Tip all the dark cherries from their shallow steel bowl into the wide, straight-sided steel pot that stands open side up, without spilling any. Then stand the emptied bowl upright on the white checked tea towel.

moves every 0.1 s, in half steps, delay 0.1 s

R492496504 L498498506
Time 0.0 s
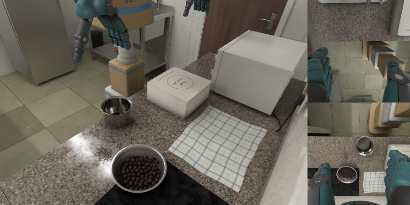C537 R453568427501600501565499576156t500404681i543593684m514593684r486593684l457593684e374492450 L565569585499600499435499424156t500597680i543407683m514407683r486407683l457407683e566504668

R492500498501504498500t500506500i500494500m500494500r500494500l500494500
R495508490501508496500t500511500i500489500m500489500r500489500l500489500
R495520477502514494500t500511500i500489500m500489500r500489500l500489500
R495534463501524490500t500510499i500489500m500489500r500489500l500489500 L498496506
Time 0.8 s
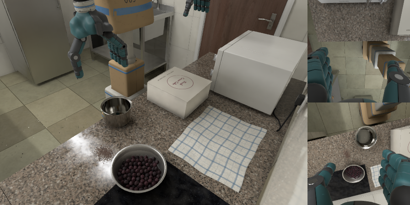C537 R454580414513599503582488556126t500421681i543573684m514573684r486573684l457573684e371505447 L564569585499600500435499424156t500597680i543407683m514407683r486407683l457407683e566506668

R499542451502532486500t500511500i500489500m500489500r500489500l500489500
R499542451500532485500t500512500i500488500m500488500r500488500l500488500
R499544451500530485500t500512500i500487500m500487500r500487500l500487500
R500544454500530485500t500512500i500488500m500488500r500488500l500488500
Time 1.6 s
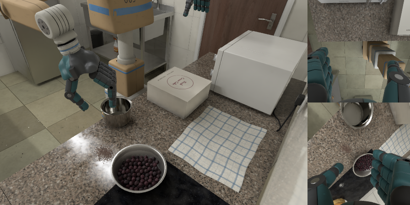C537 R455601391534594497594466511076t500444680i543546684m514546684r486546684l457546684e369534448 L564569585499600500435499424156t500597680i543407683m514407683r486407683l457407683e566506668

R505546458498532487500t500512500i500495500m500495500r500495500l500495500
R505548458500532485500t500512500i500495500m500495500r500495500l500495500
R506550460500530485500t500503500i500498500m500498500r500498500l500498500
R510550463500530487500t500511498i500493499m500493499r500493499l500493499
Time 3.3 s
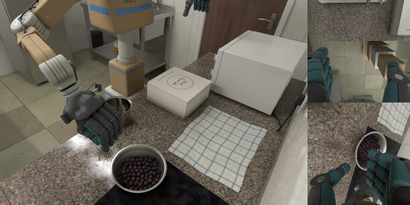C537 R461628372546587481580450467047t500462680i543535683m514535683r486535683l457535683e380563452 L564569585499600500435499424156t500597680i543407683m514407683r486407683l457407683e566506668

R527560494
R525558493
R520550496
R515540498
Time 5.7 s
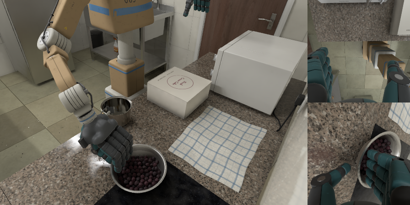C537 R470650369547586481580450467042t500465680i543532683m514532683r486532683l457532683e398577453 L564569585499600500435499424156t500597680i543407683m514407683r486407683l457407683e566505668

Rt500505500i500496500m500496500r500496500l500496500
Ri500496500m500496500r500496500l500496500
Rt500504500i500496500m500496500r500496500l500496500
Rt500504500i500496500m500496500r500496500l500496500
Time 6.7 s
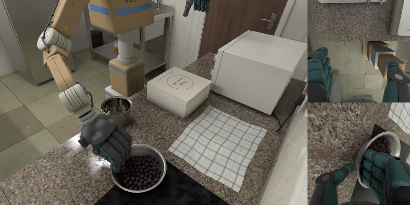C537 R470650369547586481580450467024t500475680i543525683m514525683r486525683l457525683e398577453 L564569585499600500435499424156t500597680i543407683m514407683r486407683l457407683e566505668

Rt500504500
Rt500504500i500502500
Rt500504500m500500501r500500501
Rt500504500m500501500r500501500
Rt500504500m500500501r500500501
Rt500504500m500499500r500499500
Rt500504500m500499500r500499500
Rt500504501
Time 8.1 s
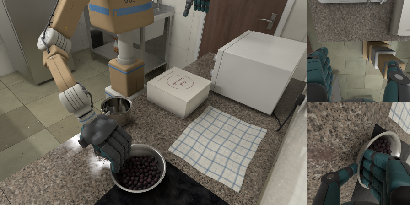C537 R470650369546586481580450467010t500488678i543523683m514523683r486523683l457523683e398577453 L564569585499600500435499424156t500597680i543407683m514407683r486407683l457407683e566505668

R499474504498502493500t500521489
R498464506495500490500
R498456508492500485500i500489496
R499452510491498481500
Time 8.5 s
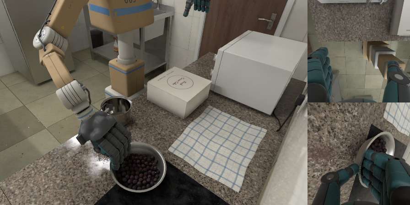C537 R470645369550584479577446467010t500489678i543524684m514524684r486524684l457524684e394576454 L565569585499600500435499424156t500597680i543407683m514407683r486407683l457407683e566505668

R498456512493498483500
R497468510495498488500t500519491i500487496l500487496
R498482506
hold
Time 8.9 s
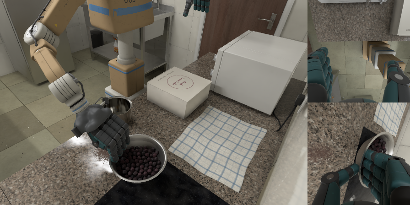C537 R469638371558578476572438470010t500489678i543524684m514524684r486524684l457524684e386573455 L564569585499600500435499424156t500597680i543407683m514407683r486407683l457407683e566505668

hold
hold
hold
R498492506497500495500
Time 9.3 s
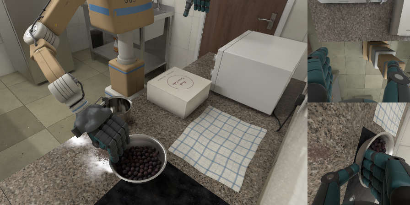C537 R470638370558578477572438470010t500489678i543524684m514524684r486524684l457524684e386572455 L565569585499600500435499424156t500597680i543407683m514407683r486407683l457407683e566505668

R498488506497498495500
R499482508
R498472512499494497500
R494458519499488497500
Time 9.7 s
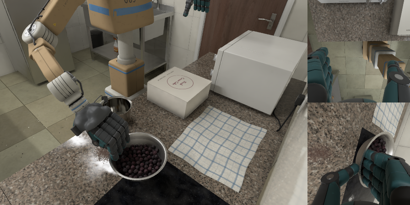C537 R470636371559578477572437472010t500489678i543524684m514524684r486524684l457524684e385572456 L564569585499600500435499424156t500597680i543407683m514407683r486407683l457407683e566505668

R490444531497480495500
R488438544497472495500t500518492i500487495l500487495
R486440557499466496500
R487450567499464496500
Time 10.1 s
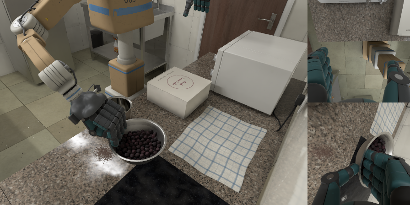C537 R467626379562577487576436485010t500488678i543524684m514524684r486524684l457524684e377564455 L564569585499600500435499424156t500597680i543407683m514407683r486407683l457407683e566505668

R488464572497464491500
R490478572494466486500
R492488571493468481500
R495498570490470478500
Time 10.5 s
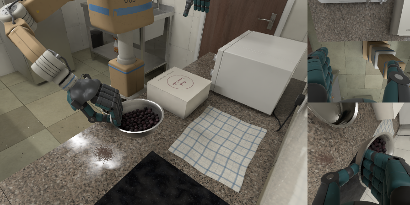C537 R465620394568573501573432508010t500488678i543524684m514524684r486524684l457524684e368555456 L564569585499600500435499424156t500597680i543407683m514407683r486407683l457407683e566505668

R497504568489474476500
R498508565488476473500
R500508559486478470500
R503510556485482468500
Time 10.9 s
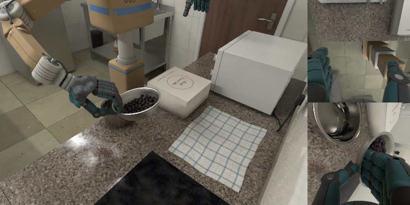C537 R465622408579561509557422528010t500488678i543524684m514524684r486524684l457524684e361555463 L564569585499600500435499424156t500597680i543407683m514407683r486407683l457407683e566506668

R506512548485486468500
R504512535485490468500t500517493i500486495l500486495
R502510521485494468500
R499510510487498467500
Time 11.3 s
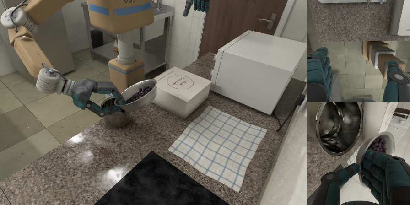C537 R466625417590542510535416542010t500488678i543524684m514524684r486524684l457524684e359563471 L564569585499600500435499424156t500597680i543407683m514407683r486407683l457407683e566506668

R498510506491500468500
R498510506493500470500
R498508506493500475500
R498504506494500479500
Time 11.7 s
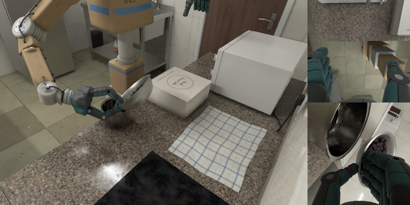C537 R465628417597522508516414549010t500488679i543523684m514523684r486523684l457523684e363573477 L564569585499600500435499424156t500597680i543407683m514407683r486407683l457407683e566506668

R501502504495500484500
R501500504497500489500t500523488i500489496m500489496r500489496l500489496
R499498504501500492500
hold
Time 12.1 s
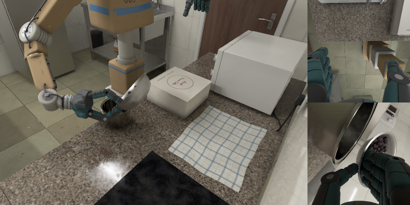C537 R466629418599513507507415553009t500488678i543523684m514523684r486523684l457523684e368579478 L564569585499600500435499424156t500597680i543407683m514407683r486407683l457407683e566506668

hold
hold
hold
hold
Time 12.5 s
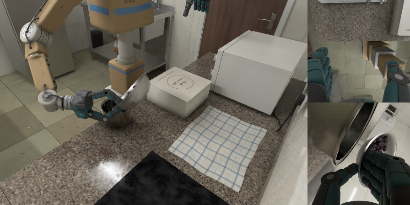C537 R465629418599512507507415552009t500488678i543523684m514523684r486523684l457523684e368579478 L564569585499600500435499424156t500597680i543407683m514407683r486407683l457407683e566506668

hold
hold
hold
hold
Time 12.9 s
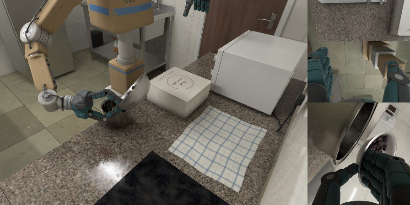C537 R465629418599512507507415552009t500488678i543523684m514523684r486523684l457523684e368579478 L564569585499600500435499424156t500597680i543407683m514407683r486407683l457407683e566506668

hold
hold
hold
hold
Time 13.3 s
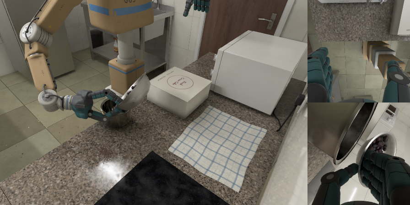C537 R465629418599512507507415552009t500488678i543523684m514523684r486523684l457523684e368579478 L564569585499600500435499424156t500597680i543407683m514407683r486407683l457407683e566506668

hold
hold
hold
hold
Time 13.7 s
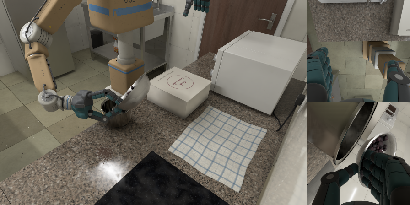C537 R465629418599512507507415552009t500488678i543523684m514523684r486523684l457523684e368579478 L564569585499600500435499424156t500597680i543407683m514407683r486407683l457407683e566506668

hold
hold
hold
hold
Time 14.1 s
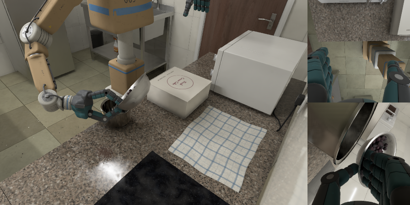C537 R465629418599512507507415552009t500488678i543523684m514523684r486523684l457523684e368579478 L564569585499600500435499424156t500597680i543407683m514407683r486407683l457407683e566506668

hold
hold
hold
hold
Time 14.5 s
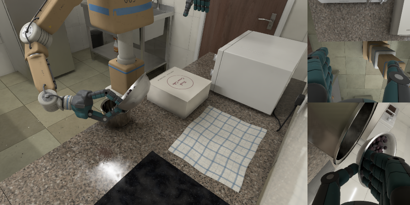C537 R465629418599512507507415552009t500488678i543523684m514523684r486523684l457523684e368579478 L564569585499600500435499424156t500597680i543407683m514407683r486407683l457407683e566506668

hold
hold
hold
hold
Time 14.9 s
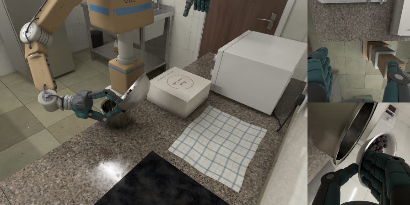C537 R465629418599512507507415552009t500488678i543523684m514523684r486523684l457523684e368579478 L564569585499600500435499424156t500597680i543407683m514407683r486407683l457407683e566506668

hold
hold
hold
hold
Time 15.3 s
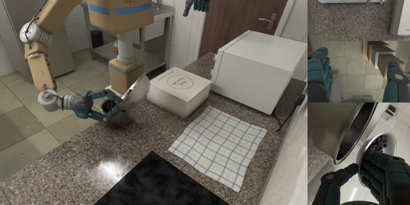C537 R465629418599512507507415552009t500488678i543523684m514523684r486523684l457523684e368579478 L564569585499600500435499424156t500597680i543407683m514407683r486407683l457407683e566506668

hold
hold
hold
hold
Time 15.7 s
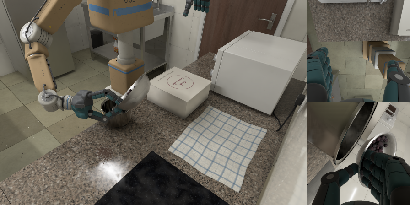C537 R465629418599512507507415552009t500488678i543523684m514523684r486523684l457523684e368579478 L564569585499600500435499424156t500597680i543407683m514407683r486407683l457407683e566506668

hold
hold
hold
hold
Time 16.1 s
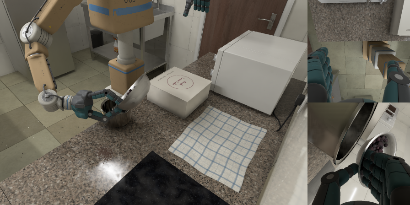C537 R465629418599512507507415552009t500488678i543523684m514523684r486523684l457523684e368579478 L564569585499600500435499424156t500597680i543407683m514407683r486407683l457407683e566506668

hold
hold
hold
hold
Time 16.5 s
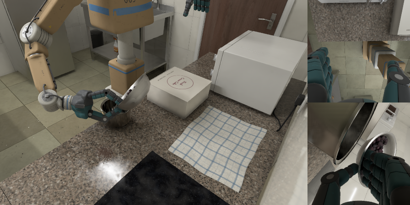C537 R465629418599512507507415552009t500488678i543523684m514523684r486523684l457523684e368579478 L564569585499600500435499424156t500597680i543407683m514407683r486407683l457407683e566506668

hold
hold
R499496502500500494500
R499500504497502491500
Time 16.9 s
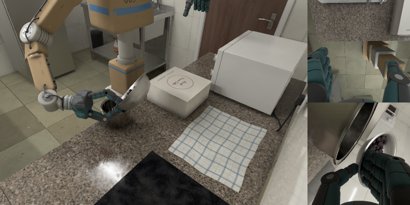C537 R465629418599512507507415552009t500488678i543523684m514523684r486523684l457523684e368579478 L564569585499600500435499424156t500597680i543407683m514407683r486407683l457407683e566506668

R499504504496504486500
R497504503493504481500
R497502501491502481500
R497498501490502484500
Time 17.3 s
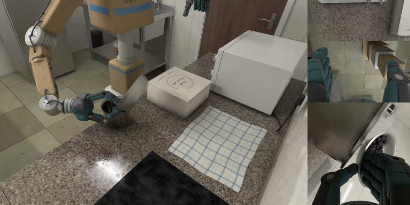C537 R465631417600502504499418557009t500488678i543523684m514523684r486523684l457523684e372583480 L564569585499600500435499424156t500597680i543407683m514407683r486407683l457407683e566506668

R498496499489500488500
R497492497487498489500
R497492495486496491500
R497492495487496494500
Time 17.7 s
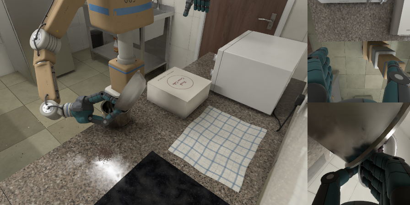C537 R464630416600494505492424565009t500488678i543523684m514523684r486523684l457523684e376586479 L564569585499600500435499424156t500597680i543407683m514407683r486407683l457407683e566506668

R499492496489496496500
R499490496489496496500
R499488496489496496500
R497488497489498496500
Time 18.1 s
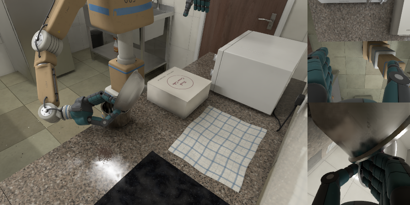C537 R464630415599493509489431572009t500488678i543523684m514523684r486523684l457523684e380586475 L564569585499600500435499424156t500597680i543407683m514407683r486407683l457407683e566506668

R497488495489498496500
R499488497489498496500
R499488497489498496500
R499488497489498496500
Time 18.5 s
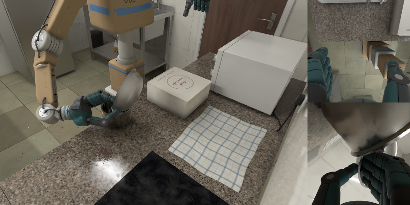C537 R464628414599493511487439579009t500488678i543523684m514523684r486523684l457523684e381585473 L564569585499600500435499424156t500597680i543407683m514407683r486407683l457407683e566506668

R499486497489498496500
R498486499489498496500
R496486499489498496500
R496486499489498496500
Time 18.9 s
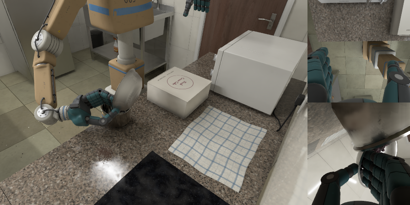C537 R463627412599492513485448584009t500488678i543523684m514523684r486523684l457523684e382585471 L564569585499600500435499424156t500597680i543407683m514407683r486407683l457407683e566506668

R498486499489498496500
R498486499489498496500
R498484499489498496500
R497484501489500496500
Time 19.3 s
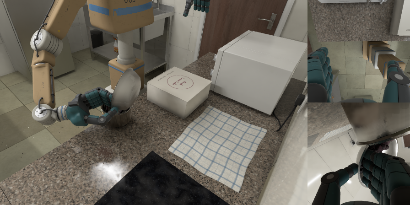C537 R462625412599493515483457589009t500488678i543523684m514523684r486523684l457523684e382584470 L564569585499600500435499424156t500597680i543407683m514407683r486407683l457407683e566506668

R497484501489500496500
R496484501489500496500
R496484501489500494500
R497484501489502496500
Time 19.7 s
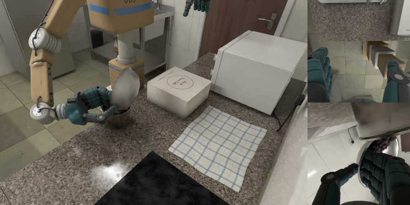C537 R462622411598492516482467593009t500488678i543523683m514523683r486523683l457523684e381582469 L564569585499600500435499424156t500597680i543407683m514407683r486407683l457407683e566506668

R497484501489502496500
R495484503489502496500
R494484505489502496500
R497484503487502496500
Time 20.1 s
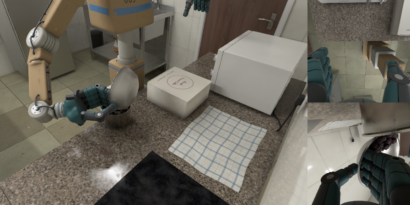C537 R461620411599492515483477596009t500488678i543523683m514523683r486523683l457523683e379581469 L564569585499600500435499424156t500597680i543407683m514407683r486407683l457407683e566506668

R497484503487502494500
R496484505489500494500
R494484505489502496500
R494484505489502496500
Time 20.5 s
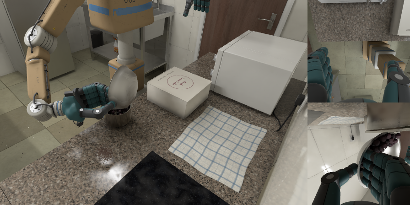C537 R460618411599492515484488598009t500488678i543522683m514522683r486522683l457523683e377580470 L564569585499600500435499424156t500597680i543407683m514407683r486407683l457407683e566506668

R496484507489502496500
R496484507489502496500
R494484506489500496500
R494484505487500496500
